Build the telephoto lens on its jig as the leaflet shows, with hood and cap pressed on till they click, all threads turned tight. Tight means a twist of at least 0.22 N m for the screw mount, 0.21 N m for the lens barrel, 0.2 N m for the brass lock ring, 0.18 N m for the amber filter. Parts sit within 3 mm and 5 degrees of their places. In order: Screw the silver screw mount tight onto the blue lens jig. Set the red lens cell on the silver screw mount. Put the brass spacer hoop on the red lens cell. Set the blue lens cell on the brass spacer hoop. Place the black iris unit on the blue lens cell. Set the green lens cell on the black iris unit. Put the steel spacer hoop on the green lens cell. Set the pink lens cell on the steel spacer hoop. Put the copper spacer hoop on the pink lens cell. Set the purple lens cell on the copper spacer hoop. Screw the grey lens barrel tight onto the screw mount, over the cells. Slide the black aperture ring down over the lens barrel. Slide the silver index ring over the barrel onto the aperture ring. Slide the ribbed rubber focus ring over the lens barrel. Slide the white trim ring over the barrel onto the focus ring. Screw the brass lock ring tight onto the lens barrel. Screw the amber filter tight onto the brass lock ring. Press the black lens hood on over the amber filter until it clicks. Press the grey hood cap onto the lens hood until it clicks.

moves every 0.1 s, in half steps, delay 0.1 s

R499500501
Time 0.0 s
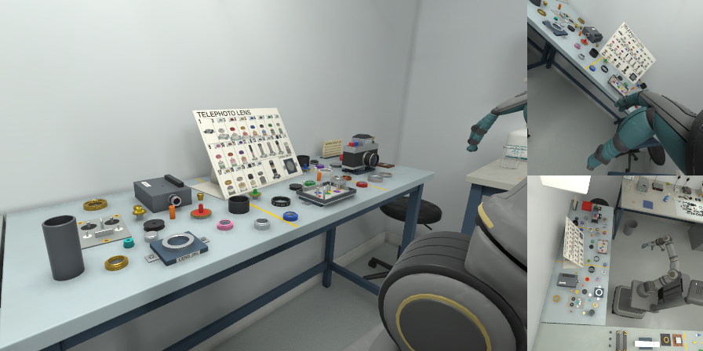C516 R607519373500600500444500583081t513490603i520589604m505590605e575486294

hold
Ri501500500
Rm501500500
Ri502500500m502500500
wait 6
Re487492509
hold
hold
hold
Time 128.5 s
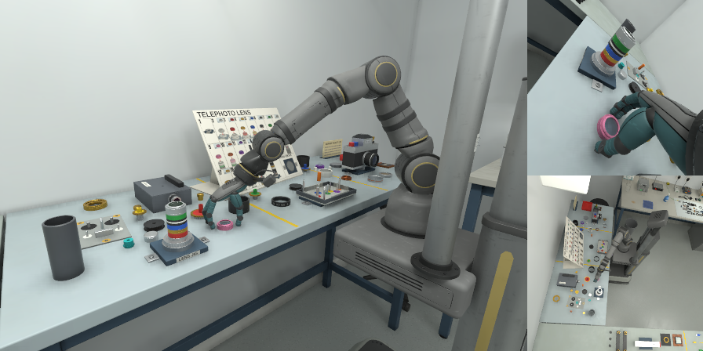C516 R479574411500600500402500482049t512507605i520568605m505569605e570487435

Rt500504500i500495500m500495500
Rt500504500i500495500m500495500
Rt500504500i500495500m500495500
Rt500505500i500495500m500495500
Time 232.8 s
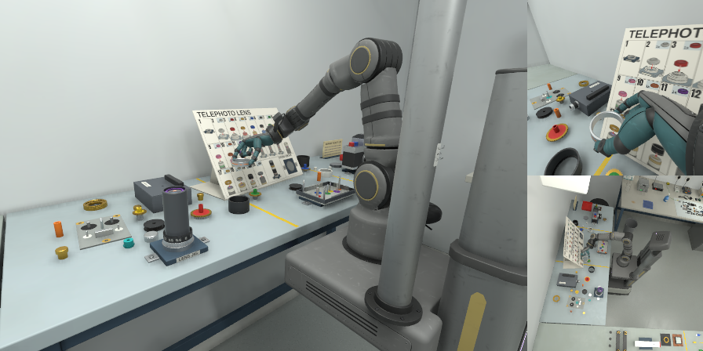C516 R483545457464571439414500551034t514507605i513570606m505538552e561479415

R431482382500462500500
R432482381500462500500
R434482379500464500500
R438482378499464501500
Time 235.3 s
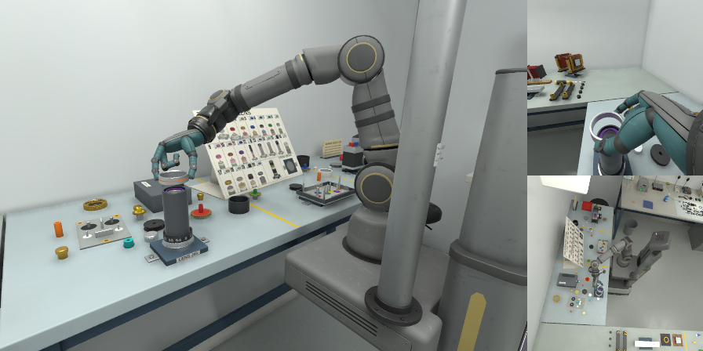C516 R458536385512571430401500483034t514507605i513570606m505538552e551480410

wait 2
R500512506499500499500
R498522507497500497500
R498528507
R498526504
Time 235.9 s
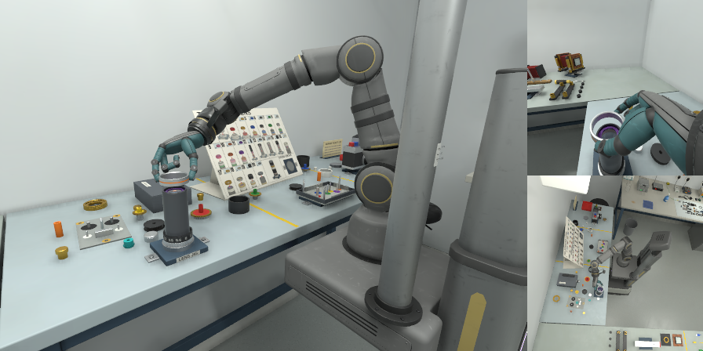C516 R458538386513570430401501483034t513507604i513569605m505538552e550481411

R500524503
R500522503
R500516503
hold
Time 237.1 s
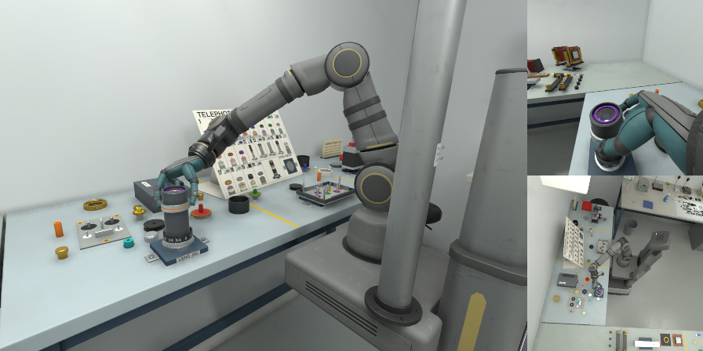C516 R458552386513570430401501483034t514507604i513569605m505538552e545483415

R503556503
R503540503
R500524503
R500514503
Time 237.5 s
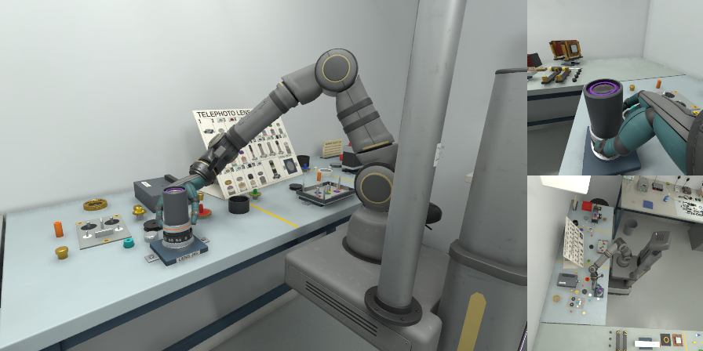C516 R458562386513570430402501483034t514507604i513569605m505538552e541486418

hold
hold
Rt499515499i501487499
hold
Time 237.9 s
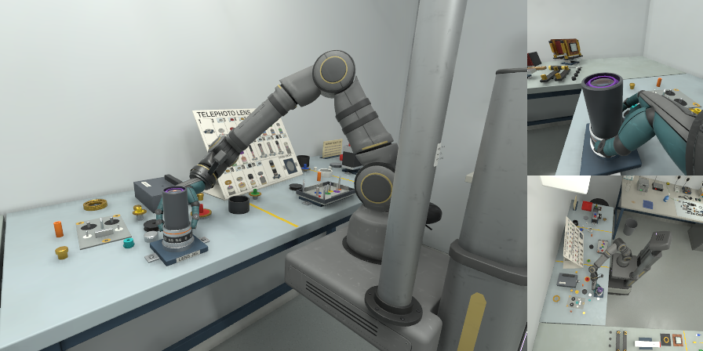C516 R458563386513570430401501483034t514507604i513569605m505538552e540486419

hold
Rt500507500i500493500
Rt500499500i499500500
Ri500501500
Rt500498500i500501500
R501500501t500498500i500502500
Rt500497500i500503500
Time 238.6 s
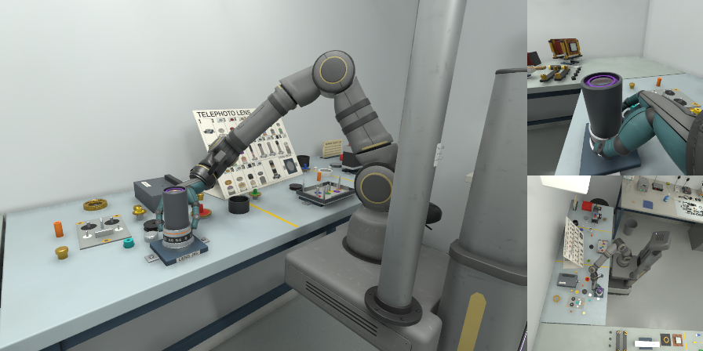C516 R458564386513570430401501483038t514504604i513572606m505538552e540487419

Rt500493500i500508500m500499504
Rt499491500i499511500m500498506
Rt499493500m500499507
Rm500500505
Rm500500504
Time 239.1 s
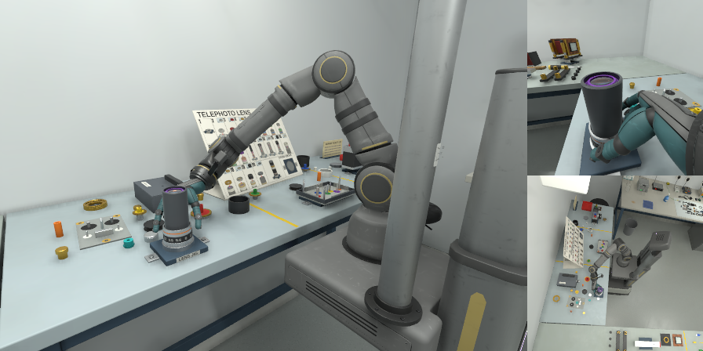C516 R458564386513570430401501483052t513495604i513583606m505536559e540487419

Rm500500503
R499494511
R497486530
R492478551
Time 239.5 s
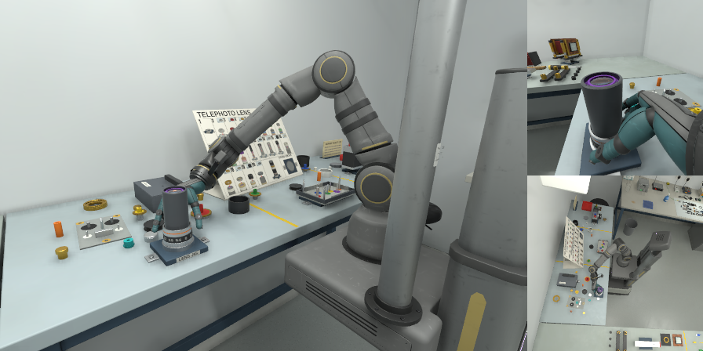C516 R458564386513570430401501483052t513495604i512584605m505536562e540487419

R490470569501500501500
R496464585508502503500
R511462604517504504500
R524460616522504504500
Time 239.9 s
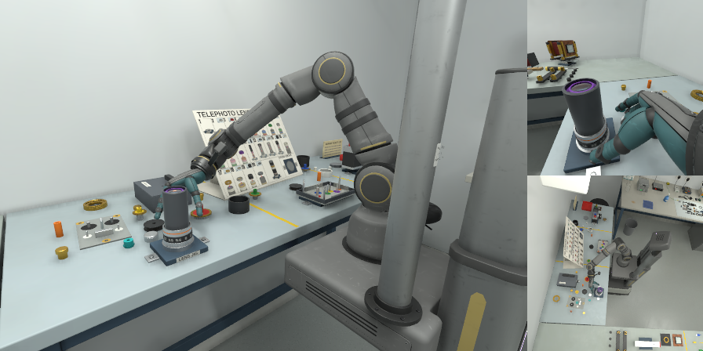C516 R456559398512572431401501484052t513495604i512584606m505536562e542486420

R538462625527506506500
R545464627528506504500
R551468627528506504500
R549470620527506503500
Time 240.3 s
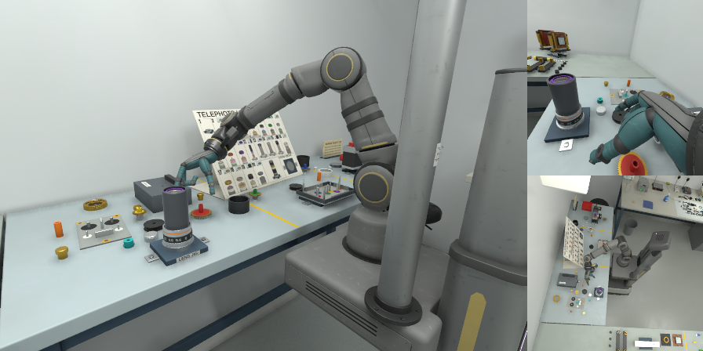C516 R461554416508580441401500486052t513495604i512584606m505536562e547484420

R546474610525504504500
R536478581520504501500
R522488548511502501500
hold
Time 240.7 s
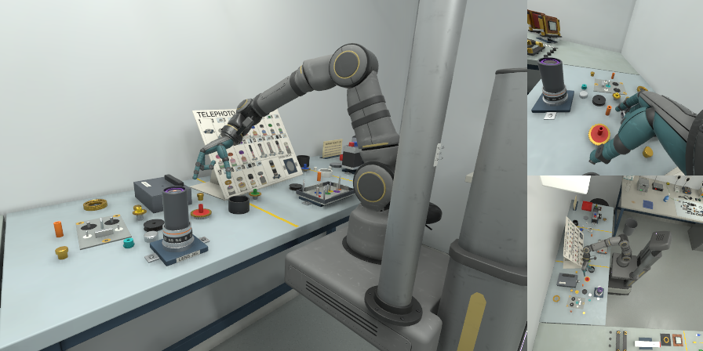C516 R469549436505589454401500490052t513495604i512584606m505536562e552482419

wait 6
R500500500
hold
hold
B500497500
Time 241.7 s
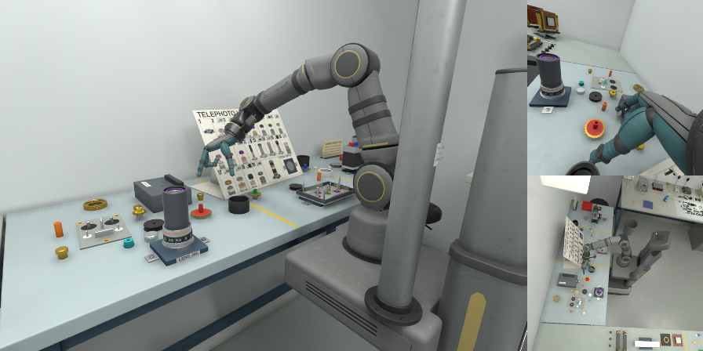C516 R470549437505589455401500490052t513495604i512584606m505536562e552482419

B500490500
B500480500
B500469500
B500459500
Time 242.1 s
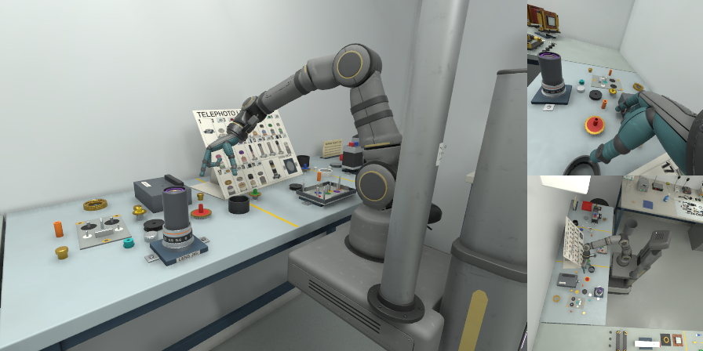C516 R474549441505589455401500490052t513495604i512584606m505536562e558482424

B500450501
B500443501
B501437501
B501433500
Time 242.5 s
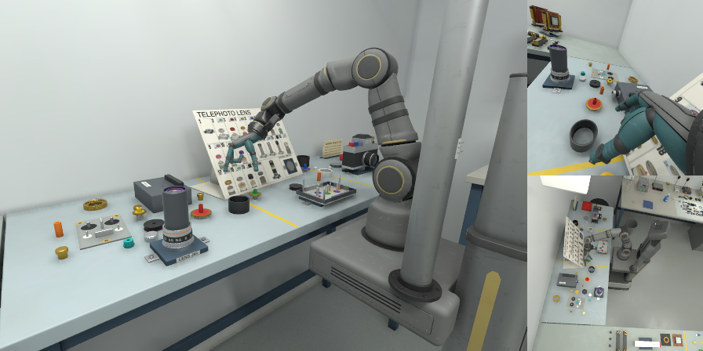C516 R488549453505589455401500490052t513495604i512584606m505536562e571482435

B500432500
B500432500
B500433501
B500436501
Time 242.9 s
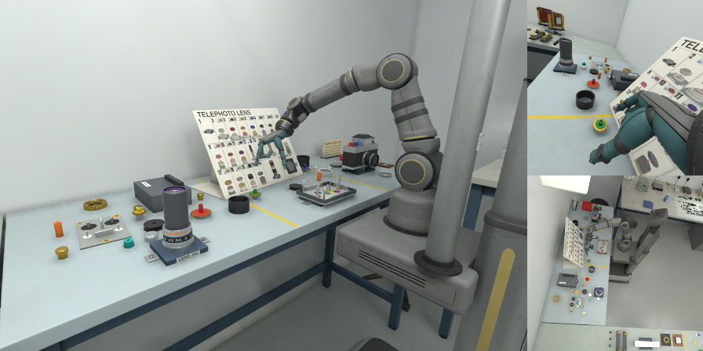C516 R513549474505589455401500490052t513495604i512584606m505536562e598482458

B500442501
B500449500
R497500500 B501457500
B501466500
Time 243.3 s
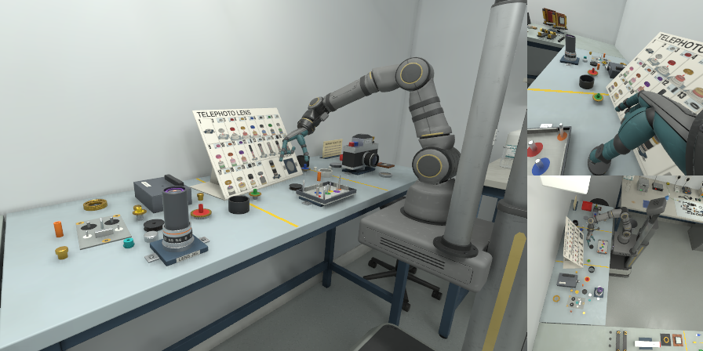C516 R531549489505589455401500490052t513495604i512584606m505536562e615482472

B500476500
B500487500
hold
hold
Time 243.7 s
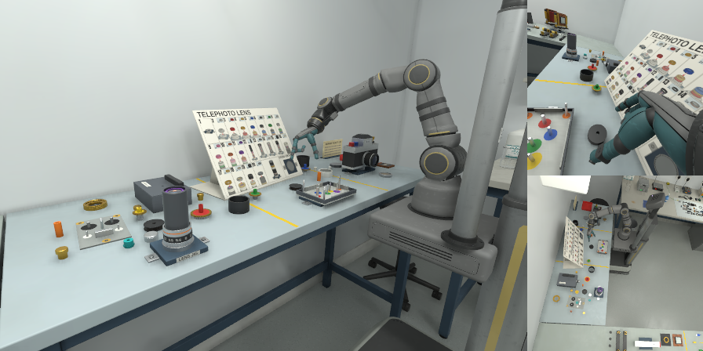C516 R538549495505589455401500489052t513495604i512584606m505536562e620482477

hold
hold
hold
R511502527504502502500
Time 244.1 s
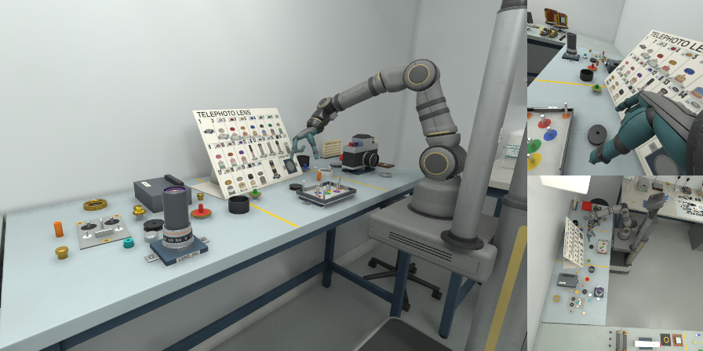C516 R537549495505589455401500489052t513495604i512584606m505536562e620482477

R521506556510502502500
R534512591515504502500
R540514610518504502500
R548516621520504501500
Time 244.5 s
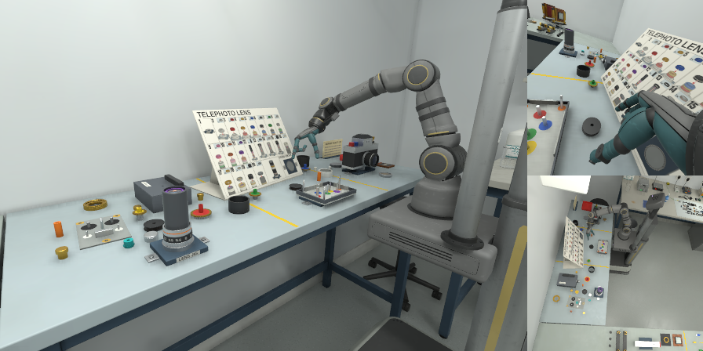C516 R541550504504592460400500491052t513495604i512584606m505536562e620483480

R553516624523504501500
R565518622523504501500
R571518617523506501500
R564516618523506501500
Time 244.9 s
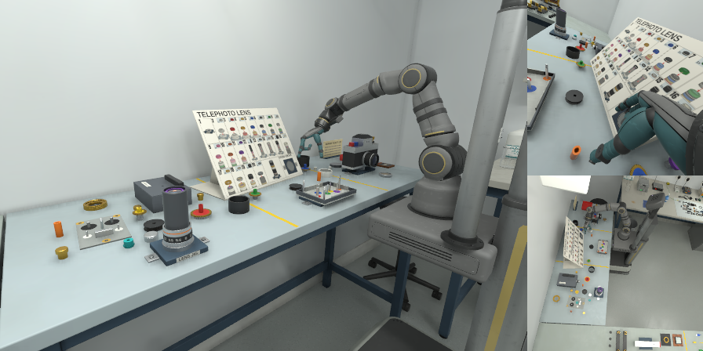C516 R550553525502596471400500493052t513495604i512584606m505536562e621485485

R549514623523506501500
R519512628523504501500
R495510631524504500500
R473508630524506500500
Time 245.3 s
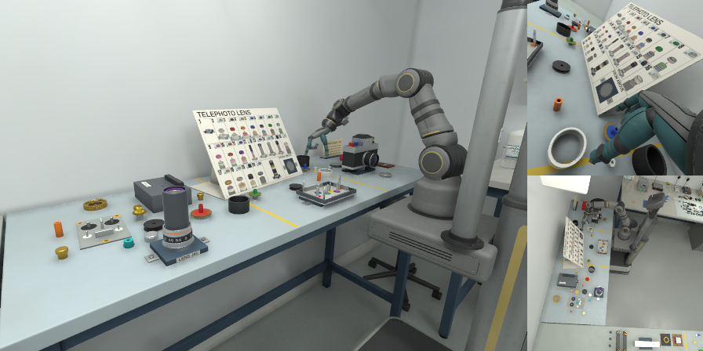C516 R557556546500599483400500496052t513495604i512584606m505536562e620490494

R460506626523506501500
R454504612520506501500
R456504597517504501500
R469502564
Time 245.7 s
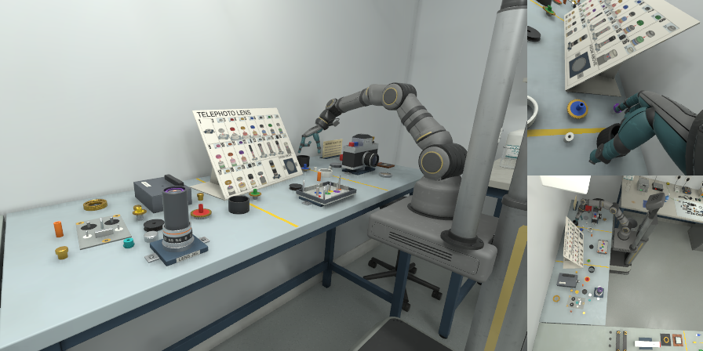C516 R551557567500600495400500499052t513495604i512584606m505536562e613503505

R483500532508502500500
hold
hold
hold
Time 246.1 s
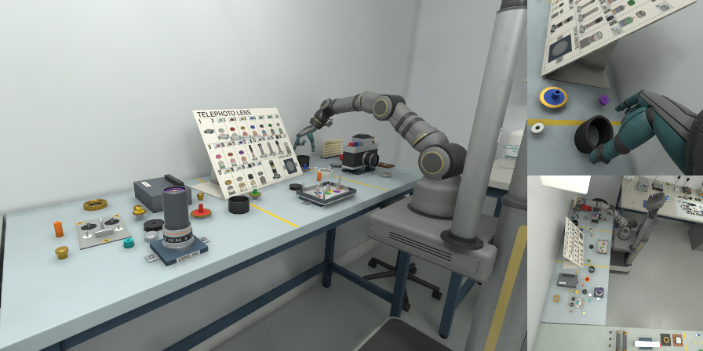C516 R548557573500600500400500500052t513495604i512584606m505536562e612506507

hold
R500500500i501500500m500500501
Rt500499500i502501500m499501510
Rt500497499i505504499m499511528
Rt500495499i506505499m499535540
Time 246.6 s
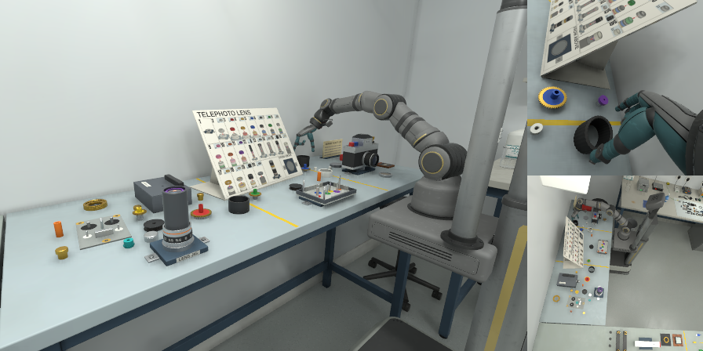C516 R548557573500600500400500500053t513495604i513584606m505536564e612506507

Rt500495499i505504499m501546533
Rm501538516
Rm501525502
Rm500513499
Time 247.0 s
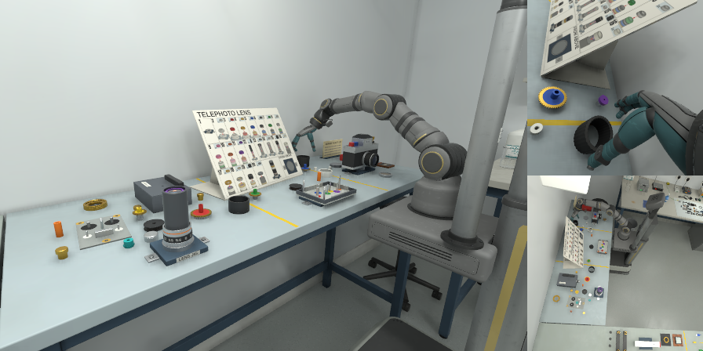C516 R548557573500600500400500500081t512489603i519589604m505577606e612506507

Rm500507499
R501506501t500505501i501495501m500496500
R504520504m500495500
R505536506t500505501i500496500m500495500
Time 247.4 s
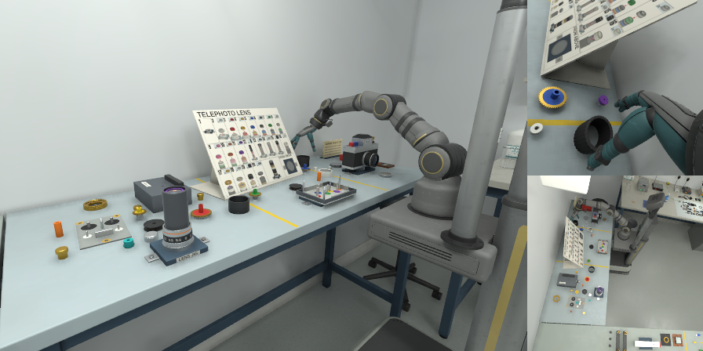C516 R548558573500600500400500500081t513492604i520585606m505586605e612506507

R504546504499500501500t500507501m500499500
R501544501t500501500i500504498m500499500
R501534501t500503500i500506498m500498500
R500520500t500498500i500501499m500499500
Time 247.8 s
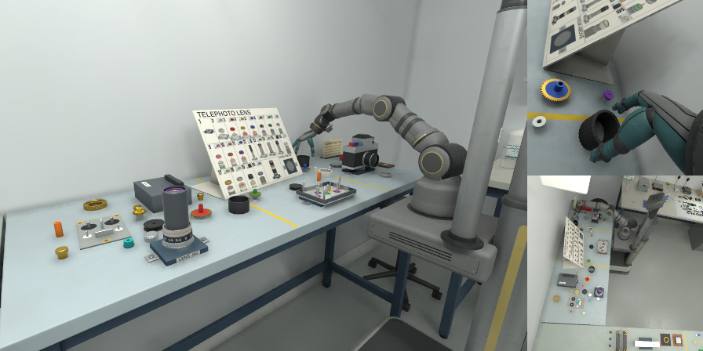C516 R548564573500600500400500500073t513497605i520580607m505584605e612508508

Ri500501499
Ri501501499
Ri501502499
Ri500501499
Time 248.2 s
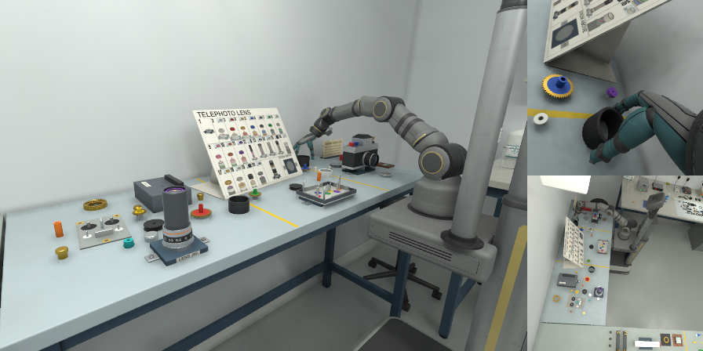C516 R548567573500600499400500500073t512495605i520578607m505583605e612508509

Ri500502499
Rt500502500i500509498m500497500
Rt500504500m500495500
Rt500504500m500495500
Rt500504500m500495500
Rt500504500m500495500
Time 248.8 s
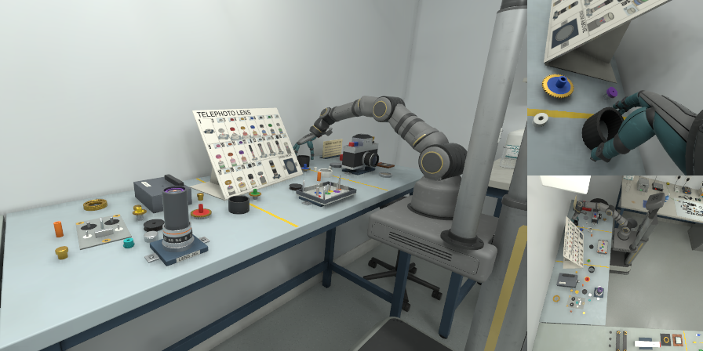C516 R548567573500600500400500500070t513499605i520585606m505578605e612508509

Rt500504500m500495500
Rt500504500m500495500
Rt500503500m500495500
Rt500503500m500495500
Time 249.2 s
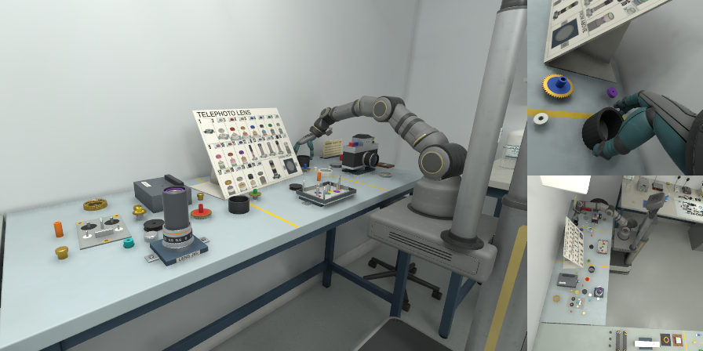C516 R548566573500600500400500500063t513503605i520586605m505573605e612508509

Rt500499500m501500500
Rt500501500i500501500
hold
Rm500499500
hold
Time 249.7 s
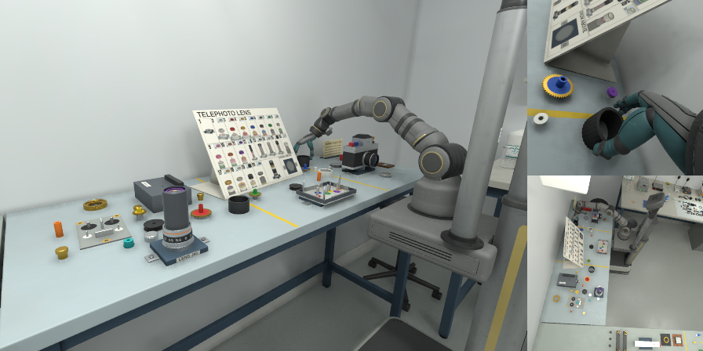C516 R548566573500600500400500500063t513504605i520587605m506572605e612508509

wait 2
R503496500
R503476500i500499500
R503448500500502500500
R501416499500506500500
R500394494500510500500m500499500
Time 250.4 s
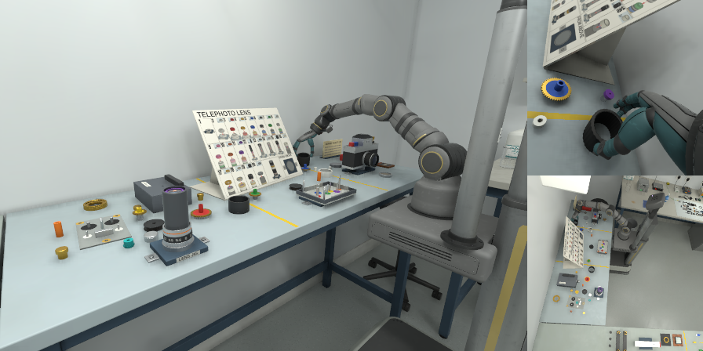C516 R549562573500600500400500501062t513504605i520585605m506572605e612507508

R504378486500514500500t500501500m500499500
R507372475500516500500
R515374454500518500500t500504500i500495500m500495500
R520388430500518500500m500495500
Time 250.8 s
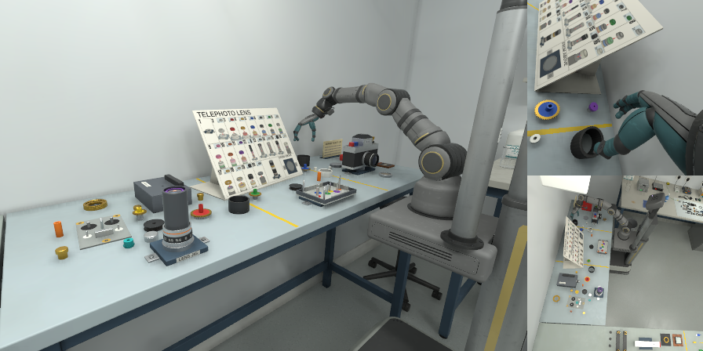C516 R549542571500600500400500508061t513505605i520585605m505571605e613502504

R527416402500518500500i500495500m500495500
R531448383500518500500t500503500i500495500m500495500
R526476371499516499500t500503500i500495500m500495500
R516492404499512499500t500503500i500495500m500495500
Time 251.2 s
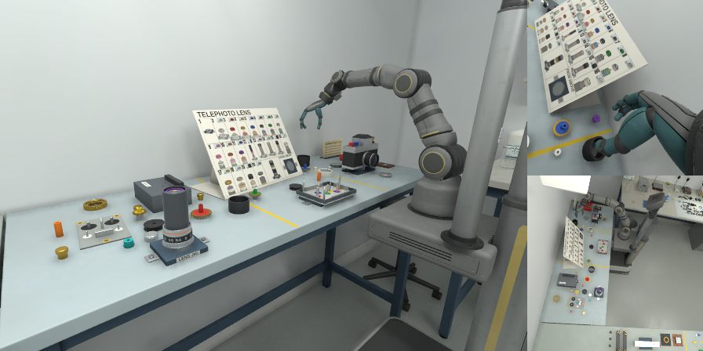C516 R553529555499600500402499519050t513509605i520578605m505564605e619487488

R507498445t500504500i500495500m500495500
Ri500495500m500495500
R500500497t500504500i500495500m500495500
Rt500504500i500495500m500495500
